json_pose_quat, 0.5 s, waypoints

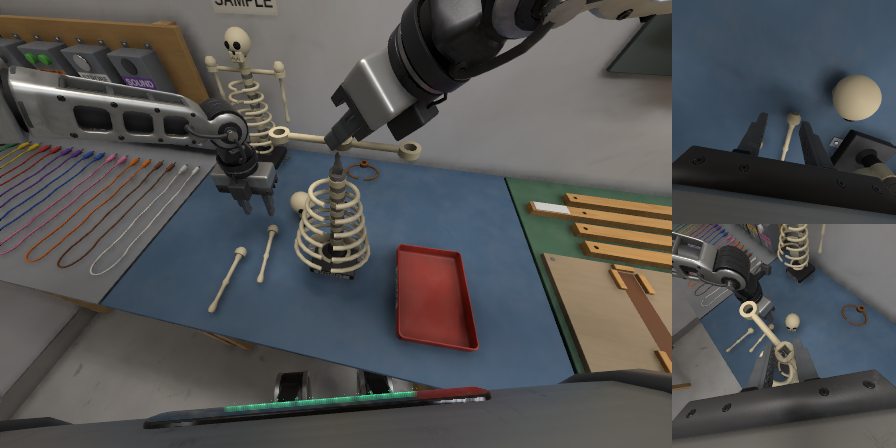R 386 -32 308, 46 45 -77, 70 -72 0, 26. L 470 152 75, 1 0 -100, -15 -99 0, 45. Base. Head -4 53. Camera 114 -4 471, 60 -4 -80, -7 -100 0
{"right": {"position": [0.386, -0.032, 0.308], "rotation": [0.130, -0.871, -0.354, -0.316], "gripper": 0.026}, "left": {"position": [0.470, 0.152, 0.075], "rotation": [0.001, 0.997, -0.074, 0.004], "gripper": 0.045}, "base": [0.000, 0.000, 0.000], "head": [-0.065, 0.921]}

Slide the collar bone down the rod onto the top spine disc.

{"right": {"position": [0.382, -0.026, 0.305], "rotation": [0.132, -0.870, -0.354, -0.316], "gripper": 0.000}, "left": {"position": [0.460, 0.132, 0.061], "rotation": [0.001, 0.998, -0.064, 0.000]}, "head": [-0.065, 0.920]}
